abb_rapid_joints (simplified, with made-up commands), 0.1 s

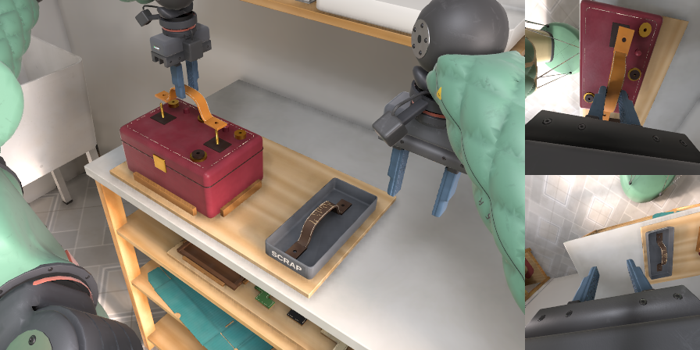R joints 123 73 -86 125 -60 113 -131, 502 -381 312, 0 0 -100, -16 99 0, 50. L joints 119 52 -89 130 119 -96 -4, 510 161 242, 0 0 -100, 99 10 0, 23. Torso joints 475. Camera 62 -595 708, 51 59 -63, 75 -66 -1
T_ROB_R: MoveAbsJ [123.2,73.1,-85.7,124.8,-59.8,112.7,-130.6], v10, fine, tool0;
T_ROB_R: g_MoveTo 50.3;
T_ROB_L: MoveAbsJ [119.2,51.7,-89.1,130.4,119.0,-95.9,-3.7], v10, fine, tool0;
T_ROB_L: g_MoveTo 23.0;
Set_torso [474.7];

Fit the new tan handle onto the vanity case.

T_ROB_R: MoveAbsJ [123.2,73.0,-85.8,124.8,-59.9,112.7,-130.7], v10, fine, tool0;
T_ROB_L: MoveAbsJ [119.1,52.8,-89.6,131.1,118.6,-95.9,-0.9], v100, fine, tool0;
T_ROB_L: g_MoveTo 0.0;
